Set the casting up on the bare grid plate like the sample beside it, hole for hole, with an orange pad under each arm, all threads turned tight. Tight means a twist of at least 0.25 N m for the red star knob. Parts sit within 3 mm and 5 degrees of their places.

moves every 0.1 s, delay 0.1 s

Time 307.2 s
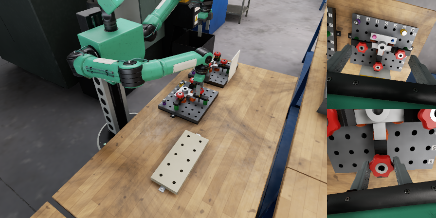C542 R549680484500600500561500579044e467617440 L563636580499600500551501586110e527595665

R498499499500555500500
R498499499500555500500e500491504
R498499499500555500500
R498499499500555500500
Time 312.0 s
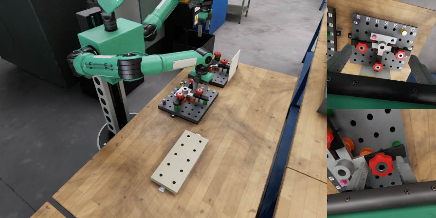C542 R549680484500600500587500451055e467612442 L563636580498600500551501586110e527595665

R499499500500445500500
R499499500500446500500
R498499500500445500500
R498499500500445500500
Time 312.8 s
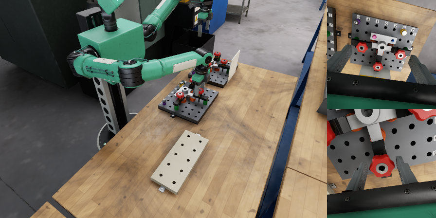C542 R549680484500600500550500587055e467618440 L563636580499600500551501586110e527595665

hold
hold
R498499500500500500460
R498499500500500500460
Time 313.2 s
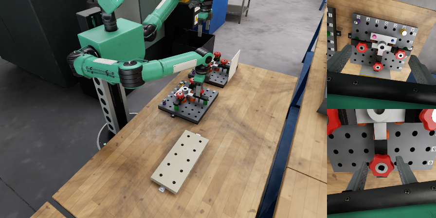C542 R549680484500600500541500591055e467618440 L563636580498600500551501586110e527595665

R498499499500500500460
R498499500500500500490
R498499500500504500490
R499499500500524500490
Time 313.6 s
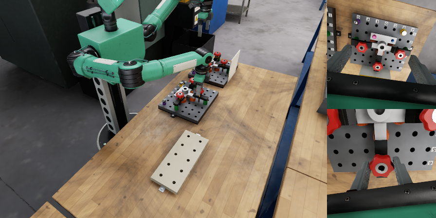C542 R549680484500600500542500591044e467618440 L563636580498600500551501586110e527595665

R499499500500544500500
R498499499500553499500
R498499499500555500500e500492503
R498499499500555500500
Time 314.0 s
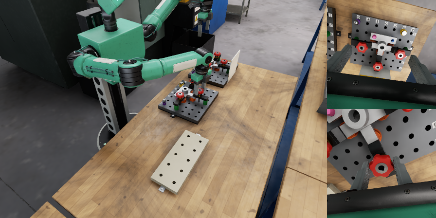C542 R549680484500600500588500547044e467616441 L563636580498600500551501586110e527595665

R498499499500555499500
R498499499500555500500
R498499499500555500500
R498499499500555500500e500490505
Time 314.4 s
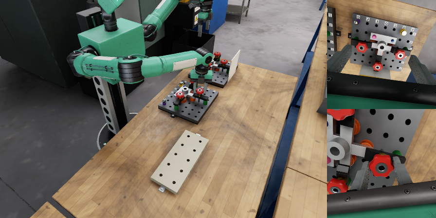C542 R549680484500600500594500465044e467612442 L563636580498600500551501586110e527595665

R498499499500555500500
R498499499500555500500
R497498499500554500500
R497498499500555500500
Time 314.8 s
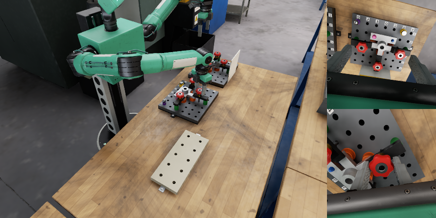C542 R549680484500600500538500407044e466608444 L563636580498600500551501586110e527595665

R497498500500556500500e501488508
R497498500500555500500
R497498500500554500500
R497498500500554500500
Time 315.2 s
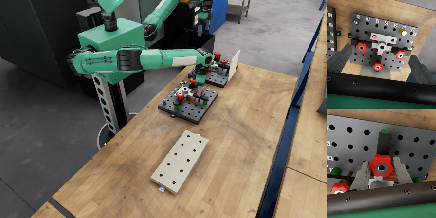C542 R549680484500600500456500410044e466602446 L563636580498600500551501586110e527595665

R497498500500555500500
R498498500500555500500e501487513
R498498500500555500500
R498498500500555500500
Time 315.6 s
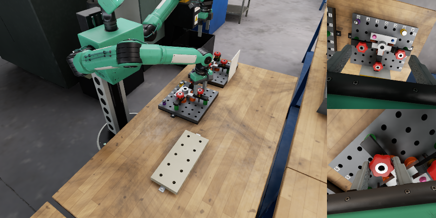C542 R549680484500600500404500473044e466596451 L563636580499600500551501586110e527595665

R498498500500555500500
R498498500500555500500
R498498500500553500500
R498498500500543500500
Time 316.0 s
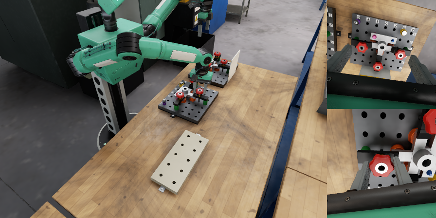C542 R549680484500600500415500553044e466591456 L563636580498600500551501586110e527595665

R499498500500531500500
R499498500500517500500
R499498500500506500500
hold
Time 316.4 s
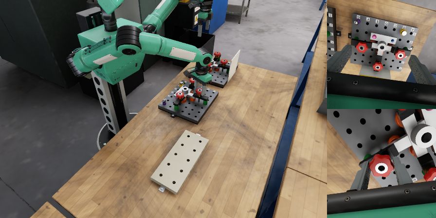C542 R549680484500600500442500582044e466589459 L563636580499600500551501586110e527595665

hold
R499498500500499500511
R499499500500496500500
R498499500500477500500
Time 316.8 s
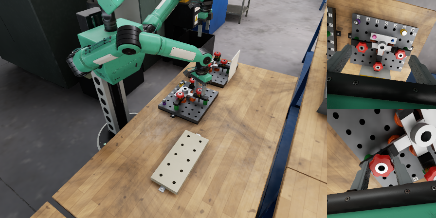C542 R549680484500600500442500581055e466589459 L563636580498600500551501586110e527595665

R498500500500456500500
R498500500500447500500
R498499499500445500500
R499499500500445500500e502514491
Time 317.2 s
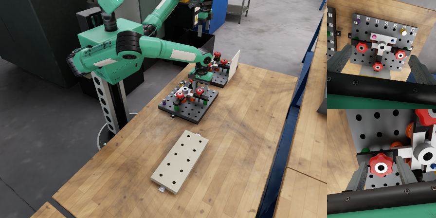C542 R549680484500600500404500529055e466595452 L563636580498600500551501586110e527595665

R499499500500445500500
R498499500500445500500
R498499500500446499500
R499499500500445499500
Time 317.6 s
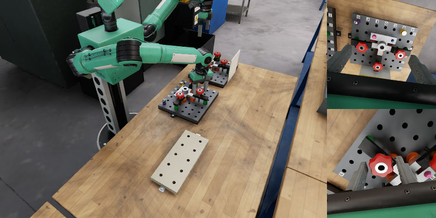C542 R549680484499600500415500448055e466600448 L563636580498600500551501586110e527595665

R499499500500446500500
R498499500500445500500
R498499500500446500500e502511496
R499499500500445500500
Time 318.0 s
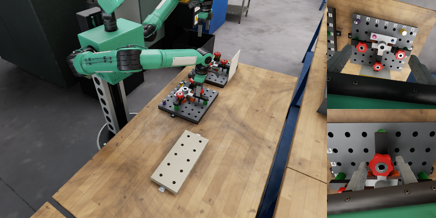C542 R549680484500600500481500402055e466606445 L563636580498600500551501586110e527595665

R499499500500445499500
R498500499500445499500
R498500499500445500500
R499499500500446500500e503510499
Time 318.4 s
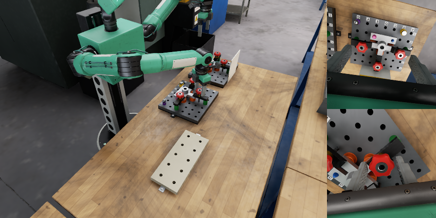C542 R549680484500600500560500420055e466611442 L563636580498600500551501586110e527595665

R499499501500445500500
R498498500500446500500
R498499500500446500500
R499499500500445500500
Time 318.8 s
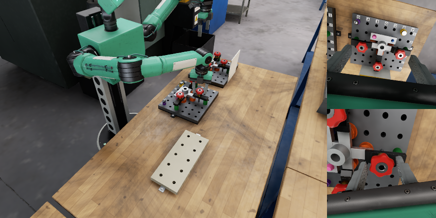C542 R549680484500600500600500491055e467615441 L563636580498600500551501586110e527595665

R499499500500445500500e501506500
R498500500500445500500
R498499500500447500500
R498499500500457500500
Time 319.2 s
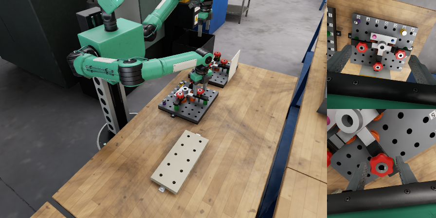C542 R549681484500600500573500568055e467618440 L563636580498600500551501586110e527595665

R499499499500469499500
R499499500500483500500
hold
R498499500
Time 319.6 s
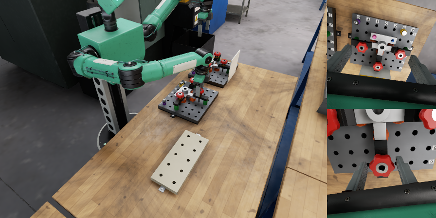C542 R549680484500600500542500591055e467619440 L563636580498600500551501586110e527595665

R498499499500500500460
R498499499500500499460
R499499500500500499460
R498499500500500500490
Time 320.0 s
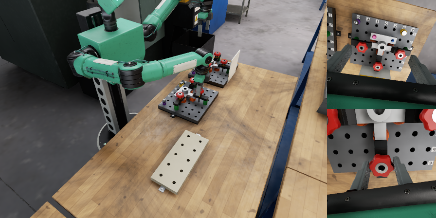C542 R549680484500600500541500591044e467619440 L563636580498600500551501586110e527595665

R498499500500504500490
R498499500500524500490
R498499500500544500500
R498499500500553500500e501492504
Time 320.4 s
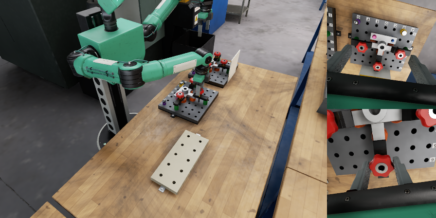C542 R549680484500600500563500578044e467618440 L563636580498600500551501586110e527595665

R498499499500555500500
R498499499500555500500
R498499499500555500500
R498499499500555500500
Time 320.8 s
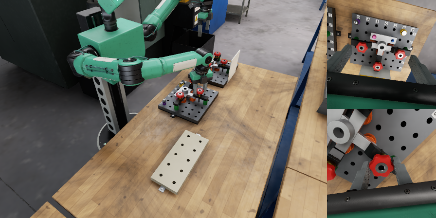C542 R549680484500600500600500506044e467614441 L563637580498600500551501586110e527595665

R498499499500555500500e501490506
R498499499500554500500
R498499499500555500500
R498499499500555500500
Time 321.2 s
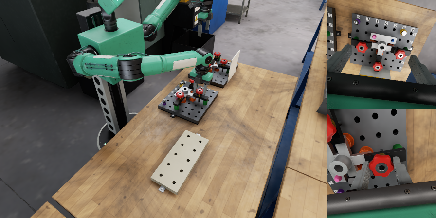C542 R549680484500600500572500430044e467610443 L563636580498600500551501586110e527595665

R498499499500555500500
R497499500500555500500
R497499500500555500500
R497499500500555500500e500487508
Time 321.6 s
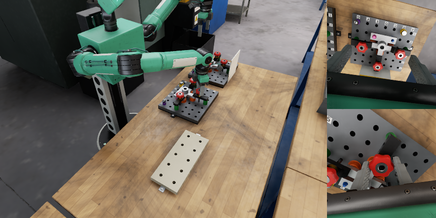C542 R549681484500600500496500400044e467606445 L563636580498600500551501586110e527595665

R497498500500555500500
R497498500500555500500
R498498500500555500500
R498498500500555500500
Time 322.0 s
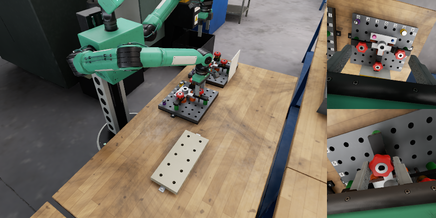C542 R549681484500600500423500436044e466600448 L563637580498600500551501586110e527595665

R498498500500555500500
R498498500500555500500e501486514
R498498500500555500500
R498498500500555500500
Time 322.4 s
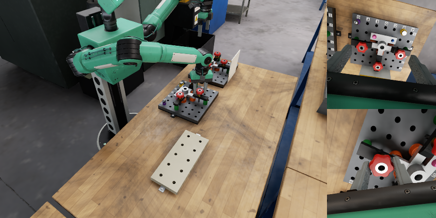C542 R549681484500600500401500515044e466594453 L563636580498600500551501586110e527595665

R498498500500552500500
R498498500500542500500
R498498500500529500500
R499498500500516500500
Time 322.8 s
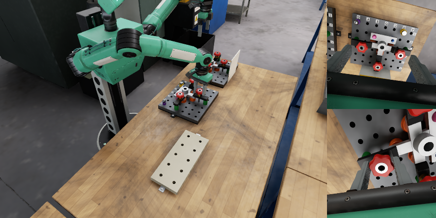C542 R549681484500600500434500575044e466590458 L563636580498600500551501586110e527595665

hold
hold
hold
R499498500500499500511
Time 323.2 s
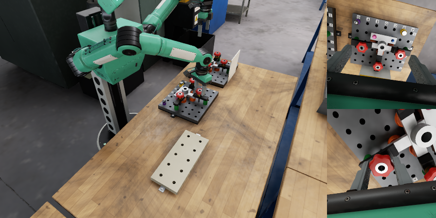C542 R549681484500600500441500581044e466589458 L563636580499600500551501586110e527595665

R499499500500496500500
R498499500500477500500
R498500500500456500500
R498500499500446500500
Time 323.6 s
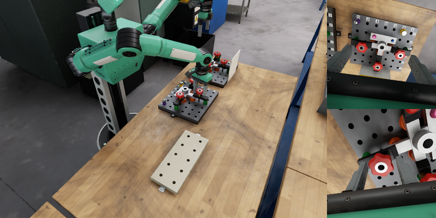C542 R549681484500600500417500556055e466592455 L563636580498600500551501586110e527595665

R498499499500445500500
R498499500499446500500
R499499500500446499500
R499499500500445500500
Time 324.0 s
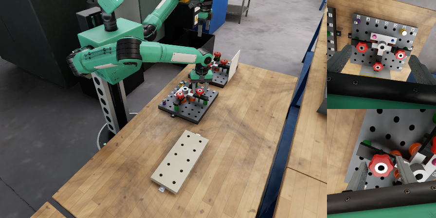C542 R549681484500600500403500476055e466598449 L563636580498600500551501586110e527595665

R498499500500445500500
R498500500500445500500e502512495
R498499500500446499500
R499499500500445499500
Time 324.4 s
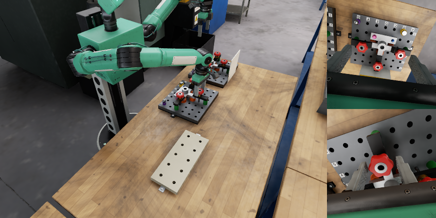C542 R549681484500600500453500412055e466603446 L563636580498600500551501586110e527595665

R499499500500445500500
R499499500500445500500
R498499500500445500500
R498500500500445500500
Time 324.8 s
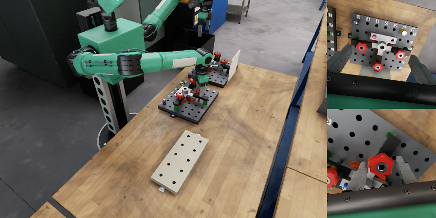C542 R549681484500600500534500406055e467609443 L563636580498600500551501586110e527595665

R498499500500445500500e502510498
R499499500500445500500
R499499500500446500500
R499499500500445500500
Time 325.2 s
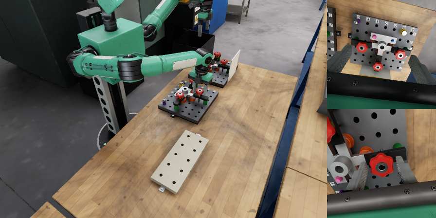C542 R549681484500600500593500462055e467613441 L563636580498600500551501586110e527595665

R498499500500445500500e501508499
R498499500500446500500
R498499500500445500500
R499499499500445500500
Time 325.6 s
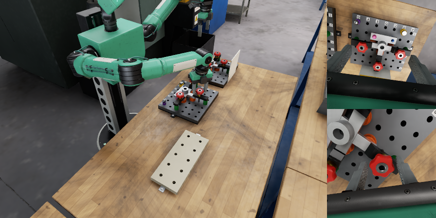C542 R549681484500600500590500544055e467617440 L563636580498600500551501586110e527595665

R499499499500447500500
R499499500500457500500
R498499500500469500500e501502501
R498499500500483500500
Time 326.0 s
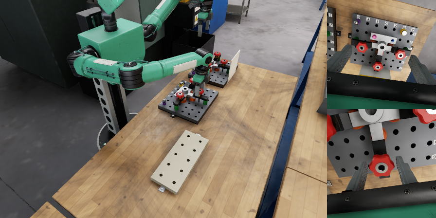C542 R549681484500600500544500590055e467619440 L563636580498600500551501586110e527595665

hold
hold
R499499500500501500460
R499499500500500500460
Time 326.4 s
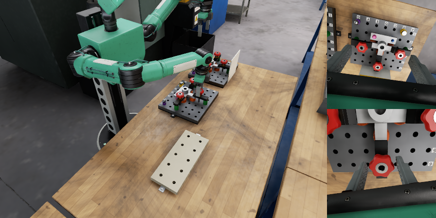C542 R549681484500600500540500592049e467619440 L563636580498600500551501586110e527595665

R498499500500500500460
R498499500500500500490
R498499500500504500490
R498499500500523500490
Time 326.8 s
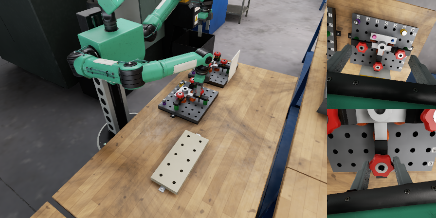C542 R549681484500600500542500591044e467619440 L563636580498600500551501586110e527595665

R498499500500544500500
R498499500500553500500
R498499500500555500500
R498499500500555500500e501492504
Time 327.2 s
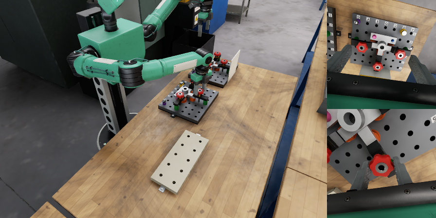C542 R549681484500600500592500538044e467617440 L563636580498600500551501586110e527595665

R498499500500555500500
R498499500500555500500
R498499500500555500500
R498499500500555500500
